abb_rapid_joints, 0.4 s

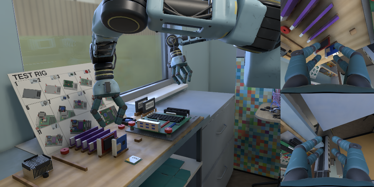R joints 98 50 -107 69 -67 98 -50, 489 -329 133, -35 15 -93, -38 -92 0, 23, tips 19 -20 131, 19 19 131, -19 19 131, -19 -19 131. L joints 109 44 -124 91 -75 84 -87, 474 277 102, -20 15 -97, -61 -79 0, 33, tips 19 25 131, 19 -25 131, -19 -24 131, -19 25 131. Torso joints 676. Base. Camera -4 783 342, 56 -80 -22, -82 -56 -5
T_ROB_R: MoveAbsJ [97.7,49.7,-107.5,69.2,-66.8,97.7,-49.6], vmax, fine, tool0;
T_ROB_R: g_MoveTo 23.0;
T_ROB_R: Set_thumb [18.6,-19.9,131.0];
T_ROB_R: Set_index [18.6,19.4,130.9];
T_ROB_R: Set_middle [-18.6,18.9,130.7];
T_ROB_R: Set_ring [-18.6,-18.9,130.9];
T_ROB_L: MoveAbsJ [108.7,43.8,-124.1,90.7,-75.4,83.8,-87.5], vmax, fine, tool0;
T_ROB_L: g_MoveTo 33.0;
T_ROB_L: Set_thumb [18.6,24.5,130.8];
T_ROB_L: Set_index [18.6,-24.7,131.4];
T_ROB_L: Set_middle [-18.6,-24.3,131.3];
T_ROB_L: Set_ring [-18.6,24.6,131.1];
Set_torso [675.6];
Set_base [0.0,0.0,0.0];

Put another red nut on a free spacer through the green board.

T_ROB_R: MoveAbsJ [97.8,49.7,-107.5,69.0,-66.9,97.8,-49.8], vmax, fine, tool0;
T_ROB_R: g_MoveTo 23.2;
T_ROB_R: Set_thumb [18.6,-19.9,130.9];
T_ROB_R: Set_index [18.6,19.2,131.0];
T_ROB_R: Set_middle [-18.6,19.2,130.3];
T_ROB_R: Set_ring [-18.6,-18.4,130.4];
T_ROB_L: MoveAbsJ [103.1,36.0,-124.8,66.1,-81.9,85.5,-128.0], vmax, fine, tool0;
T_ROB_L: g_MoveTo 33.2;
T_ROB_L: Set_thumb [18.6,25.1,130.9];
T_ROB_L: Set_index [18.6,-25.0,131.3];
T_ROB_L: Set_middle [-18.6,-23.9,131.3];
T_ROB_L: Set_ring [-18.6,24.2,131.1];
Set_base [0.1,-0.1,0.0];
